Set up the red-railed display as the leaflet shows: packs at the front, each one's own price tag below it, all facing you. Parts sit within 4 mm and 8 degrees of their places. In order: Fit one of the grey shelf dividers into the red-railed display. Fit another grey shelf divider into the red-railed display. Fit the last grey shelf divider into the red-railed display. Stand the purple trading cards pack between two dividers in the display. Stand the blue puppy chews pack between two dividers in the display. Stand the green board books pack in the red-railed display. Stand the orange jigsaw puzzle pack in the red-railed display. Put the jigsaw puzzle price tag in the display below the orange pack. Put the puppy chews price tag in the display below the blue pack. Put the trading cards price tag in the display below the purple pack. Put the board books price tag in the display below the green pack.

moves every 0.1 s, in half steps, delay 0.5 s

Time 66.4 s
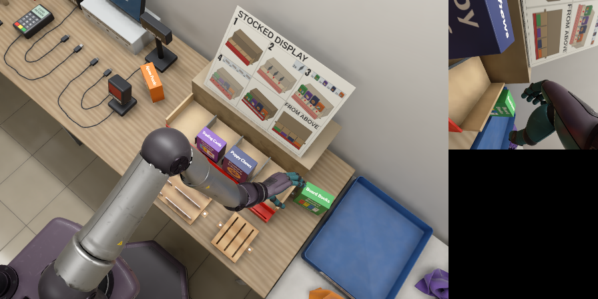C569 R570786320567570474553480582070t515504625i521589626m504589625r487590621l472591608e479674313

R524516508
hold
hold
R498498500
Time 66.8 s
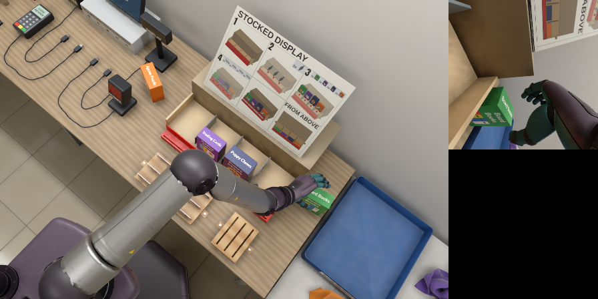C569 R593792322569569479550476583070t515504625i521589626m504589625r487590621l472591608e494689306

hold
hold
hold
R498498500
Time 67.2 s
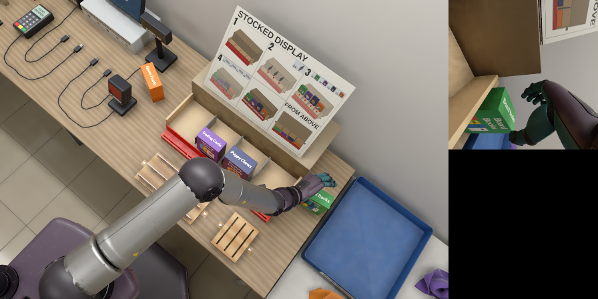C569 R596795323570569480549475584070t515504625i521589626m504589625r487590621l472591608e496693304

R498498502
hold
R498498500
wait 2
R498518498500500498500
R495538497500498498500t500504500i500496500m500495500r500495500l500494501
R495552497500498498500l500493501
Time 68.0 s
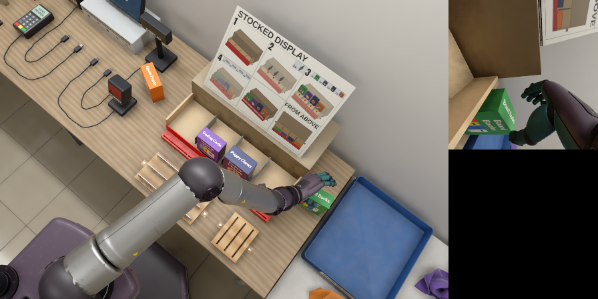C569 R596795324570569480549475584070t515504625i521589626m504589625r487590621l472591608e495693305

R498548498t500504500i500496500m500495500r500495500l500494500
R500542498t500504500i500496500m500495500r500495500l500496500
R498534498t500504500i500495500m500495500r500495500l500496500
R498522498t500504500i500495500m500495500r500495500l500495500
Rt500504500i500495500m501500500r500495500l500495500
Rt500504500i500495500m500501500r500495500l500495500
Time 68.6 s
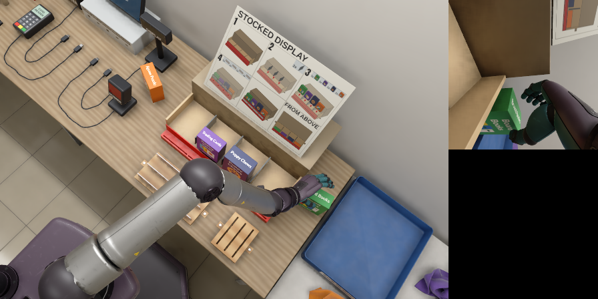C569 R596801324571568481548474584063t515507625i521586626m504585625r487586621l472585609e496700305

Rt500504500i500495500m500501500r500495500l500495500
Rt500504500i500499500r500495500l500495500
Ri500498500m500499500r500497500l500501500
Rt501510499i500494499m500497500
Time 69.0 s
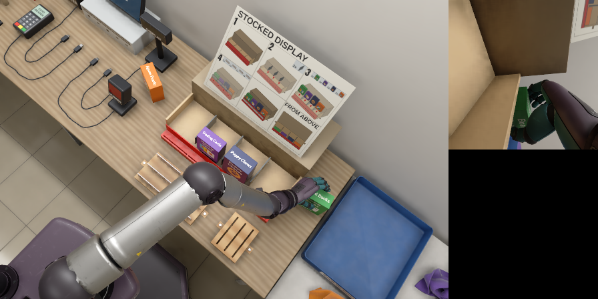C569 R596806324571568481548474584055t515511625i521581626m504581625r487580621l472580609e497704305

Rt501516497i500490498m500495499
R499488496t501517497r501497499
R500468498t501518497i500489498m500494499l500498500
R500446498
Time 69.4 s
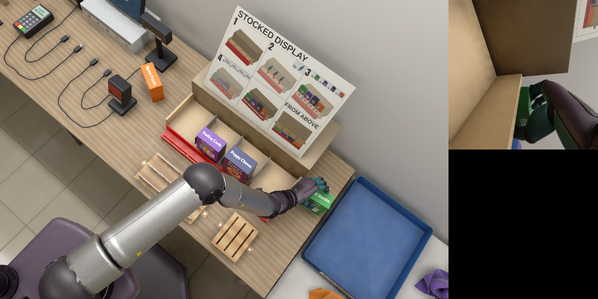C569 R596806324571568481547474584051t515514625i521578626m504582625r487577622l472573609e497704305

R498430500
R496422501t499518497
R496420501
R496410501
R496392499
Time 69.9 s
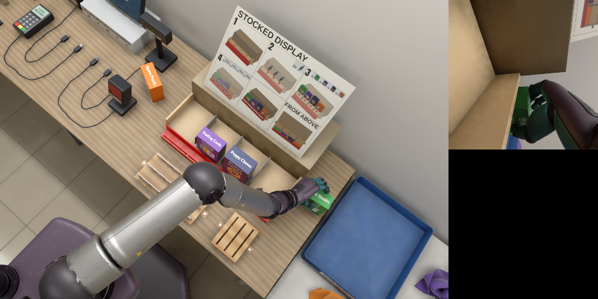C569 R596804323571568480548475584047t516516624i522576625m504580625r487576621l472575609e497703305

R492374499
R488362500
R480358501
R474358502
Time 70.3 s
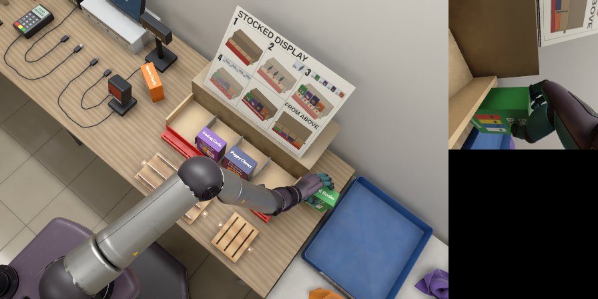C569 R595792324571568481548474584047t516516624i522576625m504579625r487576621l472574609e495692305

R458370503500502500500
R438390506t498518497
R412416510500502500500
R387444516500504500500
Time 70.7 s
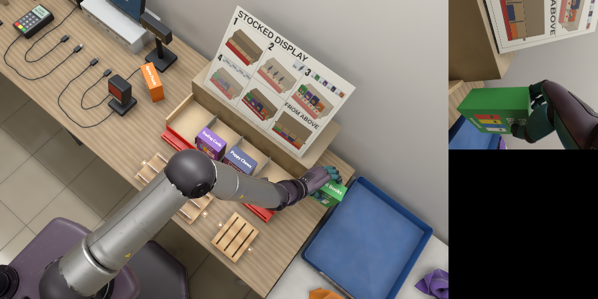C569 R594771324571568481547474584047t516516624i522576625m504579625r487576621l472574609e490676303

R372466522e399450526
R363484528500504500500e394464533
R363492531500504500500e392474535
R362500536498504500500e386486538
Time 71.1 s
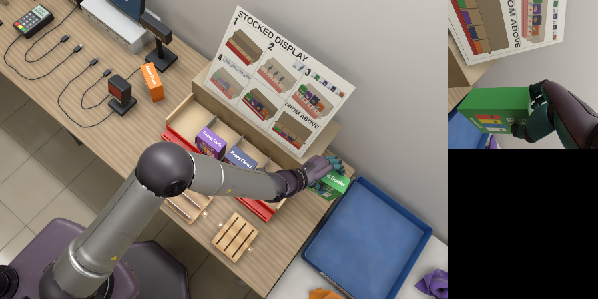C569 R587750325571568480548474584047t516516624i522576625m504579625r487576621l472574609e480658299

R365500543498504500500e384492536
R366500547498506500500e380500535
R371500553e376506534
R371502559500504500500e371516530
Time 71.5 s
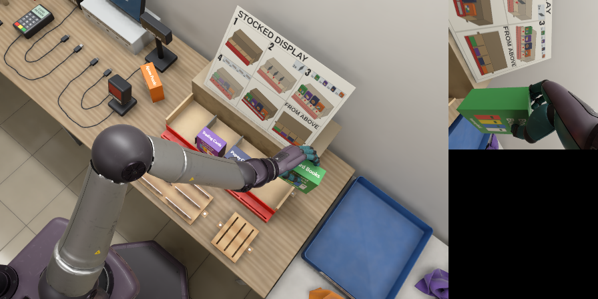C569 R565745329570568479550474583047t516516624i522576625m504579625r487576621l472574609e463648303

R374502564500504500500e367524527
R377500568500504500500t497518496e364532521
R382500573500504500500e369538514
R385502579500504500500e386538508
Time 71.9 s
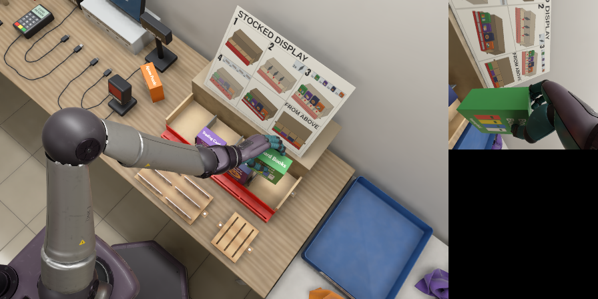C569 R542745337570568477552474582047t516516624i522576625m504579625r487576621l472574609e443646309

R387506582500504500500e415532501
R392510586500504500500
R396518587500504500500
R401522590498506500500t500518497i499490499
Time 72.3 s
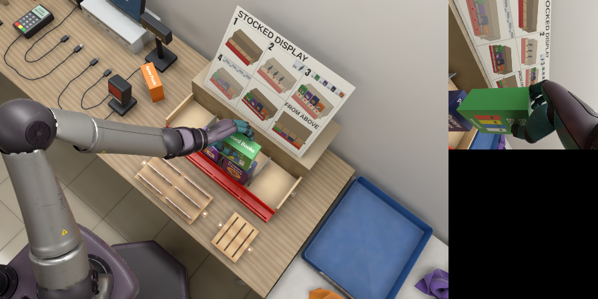C569 R521746348569568475554474581047t515516624i522576625m504579625r487576621l472574609e421649313

R403524592
R409526593e494538529
R422528583500502500500
R441530566500502500500
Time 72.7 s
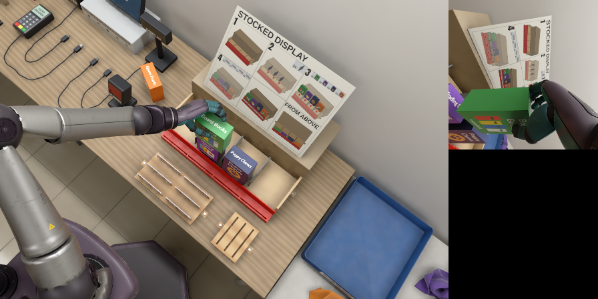C569 R502747363569567474555474579047t514516624i522576625m504579625r487576621l472574609e405654314

R462524542
R483514519
hold
hold
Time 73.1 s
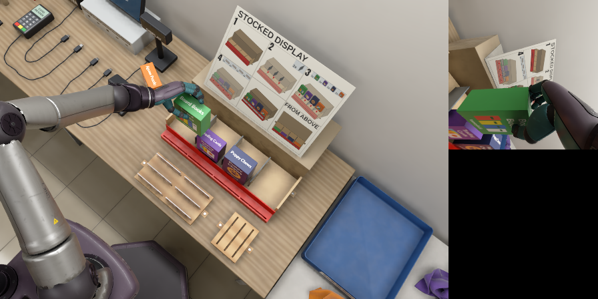C569 R486752380569567472557475578047t514516624i521576626m504579625r487576621l472574609e404658317

hold
hold
hold
R503496493
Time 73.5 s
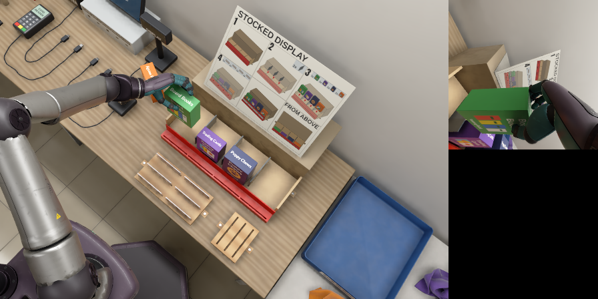C569 R480756388568567471558475578047t515516624i521576626m504579625r487576621l472574609e403664321

hold
hold
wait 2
R500508500500504502500
R501524504498506502500
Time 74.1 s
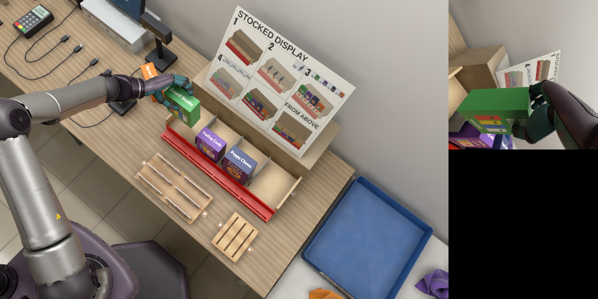C569 R480756387568567471557475578047t515516624i521576626m504579625r487576621l472574609e403664321

R501550504e502544528
R500570502e495558531
R500582498e489568532
R499586496500500500500
R499586496t501518497m501495499
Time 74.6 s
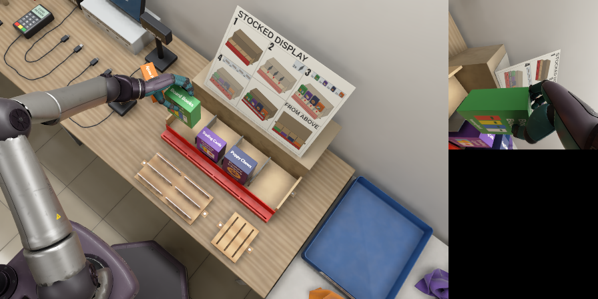C569 R480756387568567471558475578047t515516624i521576626m504579625r487576621l472574609e403664321

R499586496
R502576498
R500564498e499558518
R499546496e496546513
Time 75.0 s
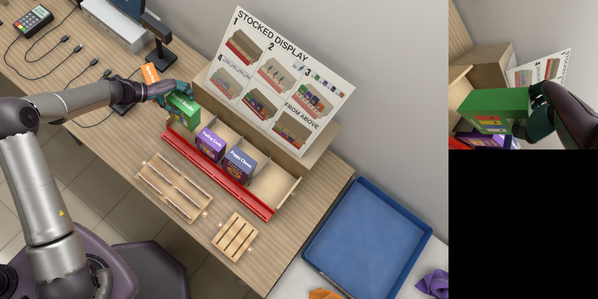C569 R480767388567567469560476577047t515516624i521576626m504579625r487576621l472574609e403673326

R497530496
R499514496
hold
hold
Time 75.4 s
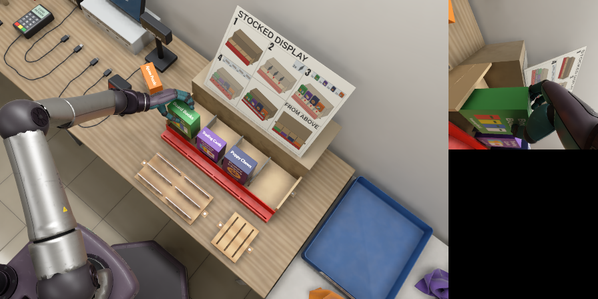C569 R480783388567567468560477577046t516516624i521576626m505579625r487576621l472574609e403684331

hold
R501500496t499509499i499495499m500498500r500499500
Rt500499500i500499500m500499500r500499500
Rt500498500i500502500m500502500r500502500l500502500
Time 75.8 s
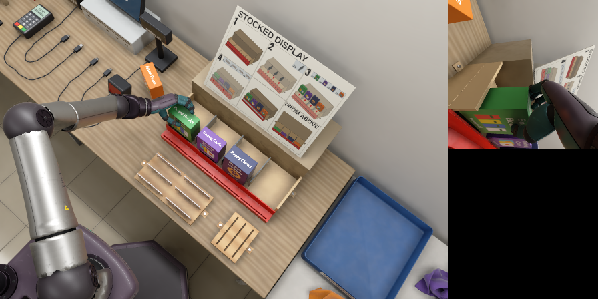C569 R480790388567567468560476577046t516516624i521576626m505579625r487576621l472574609e402690332

Rt500496500i500504500m500504500r500504500l500505500
Rr500504500
hold
R500486498t500493500i500508500m500506500r500508500l501509500
R500466498t500494500i500507500m499504500r500508500
R497448496t500494500i500507500m499505500r500508500l500510499
R495440493
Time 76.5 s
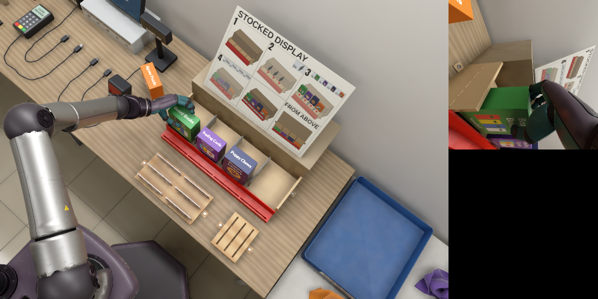C569 R480790388567567468560476577052t516514624i521579626m505582626r487577621l472576609e403690333

R483448484504500501500
R463466469510498502500e461462472
R438484451517498505500e433472462
R411494435524496508500e411474447
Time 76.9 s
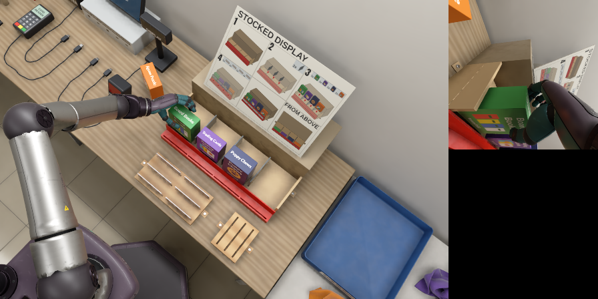C569 R480788388567567468560476577064t516507624i521586626m505587626r487585621l473586610e403689332

R398498431530496511500e403476438
R395498437534494513500t499500500
R404500456537494516500
R416500479540494520500
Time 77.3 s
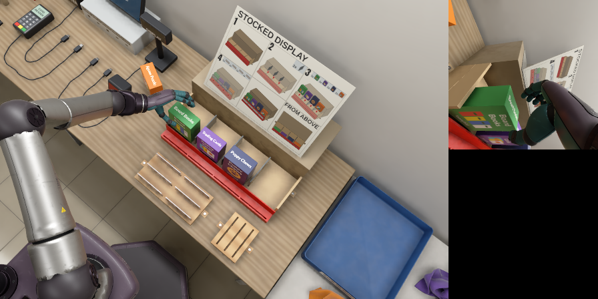C569 R478780386566569470560475576070t516504624i521589626m504589626r487589621l472591608e401681329

R429500499540496524500
R439498512541496528500e449508459
R445498523539496528500e454516465
R450496528539496530500e456520466
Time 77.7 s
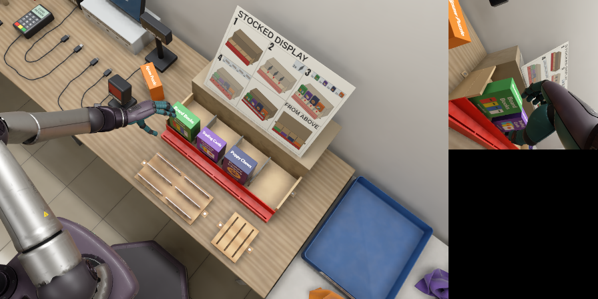C569 R459779376562577487559465573070t515504624i521589626m504589626r487589621l472591608e381676316

R452496532537496531500e461526472
R457494535536498533500e461528472
R459492537534498535500e461534474
R464492540534498537500
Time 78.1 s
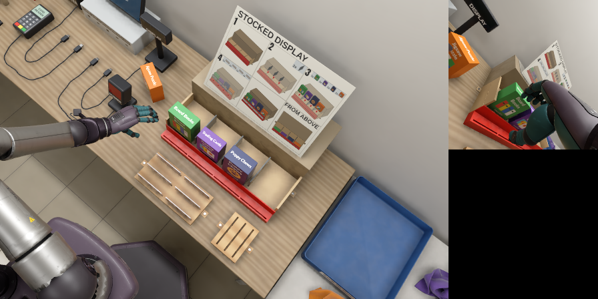C569 R446780377551586508563457565070t515504624i521589626m504589626r487589621l472591608e372676309

R469492545532498537500e471542484
R478494552532500537500e499518508
R490496566530502538500
R507502582529502540500
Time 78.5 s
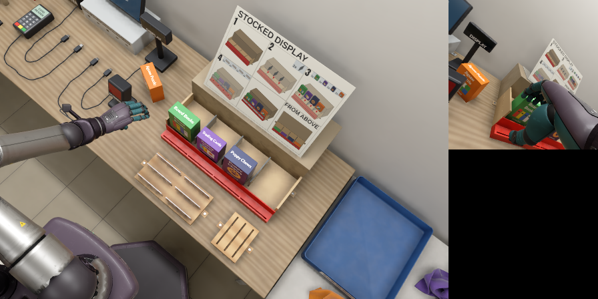C569 R438780382537589526568455558070t515504624i521589626m504589626r487589621l472591608e366680305

R524508600527502540500
R538516612524500539500
R549526618522500535500
R555540617519502533500
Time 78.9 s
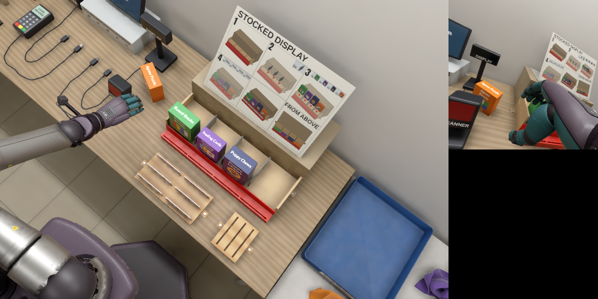C569 R431779391517589543577461551070t515504624i521589626m504589626r487589621l472591608e361686302

R556554611517502530500
R553566603516502528500e608582570
R546566586514502522500e592586555
R537560567509502519500e573580539
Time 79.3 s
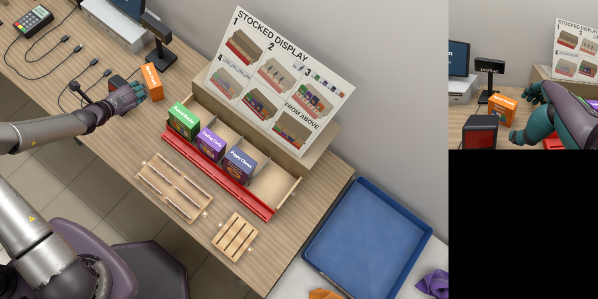C569 R433780408498583556585472544070t515504624i521589626m504589626r487589621l472591608e377682316

R527542542506502513500e550560525
hold
R507506505502500502500
hold
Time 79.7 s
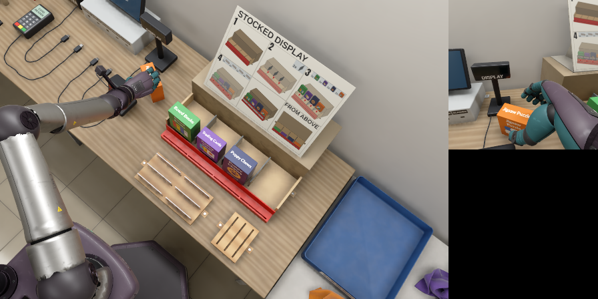C569 R442788428484575565590483541070t515504624i521589626m504589626r487589621l472591608e399689331

hold
hold
R499522496
R499544494500498500500t500505500i500497500m500495500r500494500l500495501
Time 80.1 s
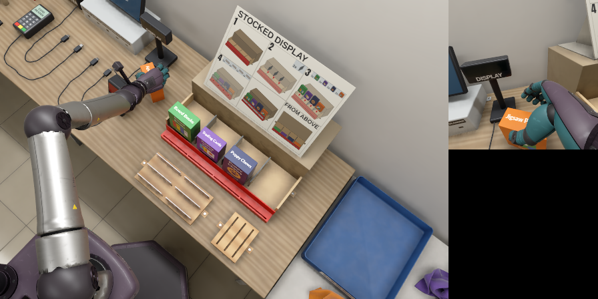C569 R447797438478570568591490539070t515504624i521589626m504589626r487589621l472591608e409700336

R501558494
R501556496t500505500i500496500m500495500r500494500l500495500
R499548496500500500500t500504500i500496500m500495500r500495500l500496500
R499540496t500504500i500496500m500495500r500495500l500496500
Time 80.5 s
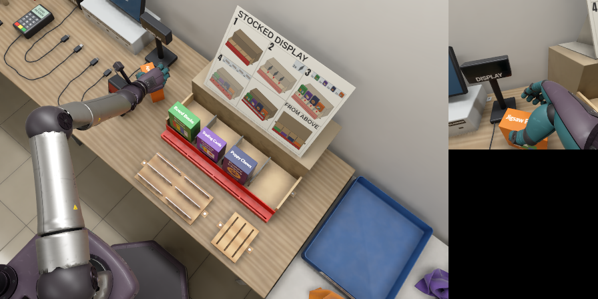C569 R447797438478570568591489540070t515504624i521589626m504589626r487589621l472591608e409700336

R499524496t500504500i500496500m500495500r500495500l500495500
Rt500504500i500495500m500495500r500495500l500496500
Rt500504500i500495500m500494500r500495500l500496500
Rt500504500i500495500m500494500r500495500l500496500
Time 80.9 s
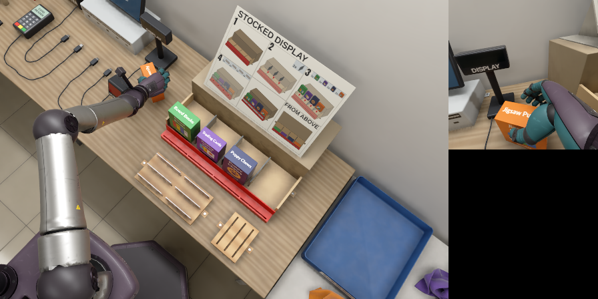C569 R447805438478570568591489540062t515509624i521586626m504585626r487583621l472586609e410707337

Rt500499500i500495500m500500499r500500501l500496500
Ri500494500l500496500
Rt500507499i500497499m500497499r500499500l500496500
Rt501515498i500495499m500495500r500497499
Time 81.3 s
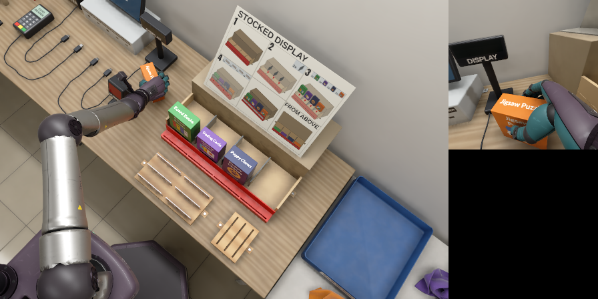C569 R447811438478570568591489540051t515513624i521581626m504578626r487577621l472580609e411713337

R501486496t501521497i499492498m500494499
R501466496t501519497
R503438495t501519497i500490499m500494499
R505414493r501498500
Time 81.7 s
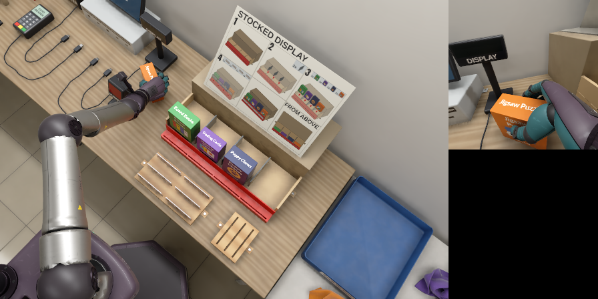C569 R447811438478570568591489540049t515513624i521576626m504577625r487575622l472574609e411713337

R512392484500498500500
R524378474500496500500e520382487
R537372462500494500500e539368478
R549376450500494500500
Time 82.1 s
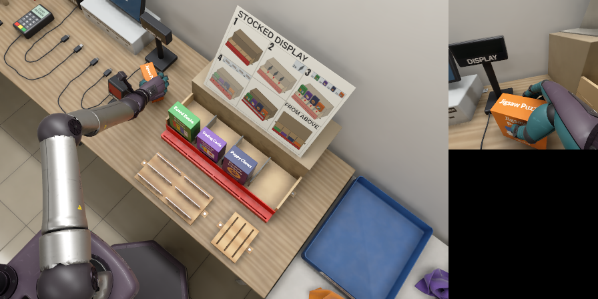C569 R447809438478570568591489540045t515516624i521576625m504575625r487574621l472573609e411711337

R554380443500494500500
R559386438500492500500
R562390434500490500500
R568394429500490500500
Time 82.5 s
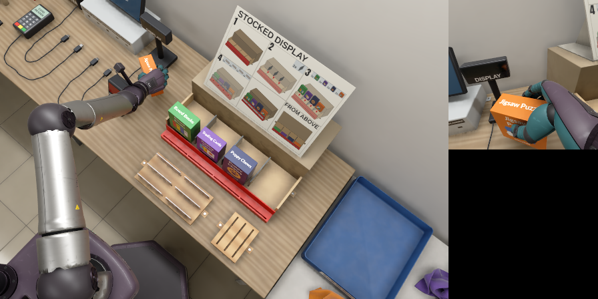C569 R448793436478570568591489541045t515515624i521576626m504574625r488574622l472573609e412694336

R575406423500490500500
R582424416500490500500
R591448409500488500500
R596468402500486502500e614458429
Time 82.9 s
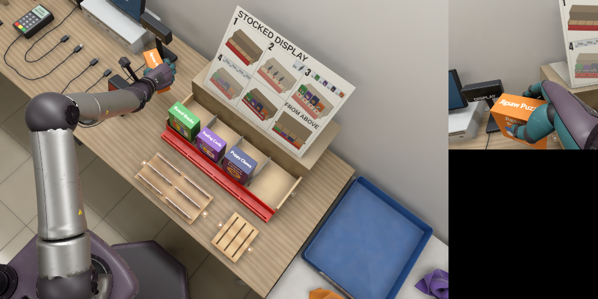C569 R457773427476570567589489544045t515515624i521576626m504574625r488574622l472573609e422672330

R600482399500486502500e613472432
R599492397500486502500
R597496398500486500500
R599498397500486500500
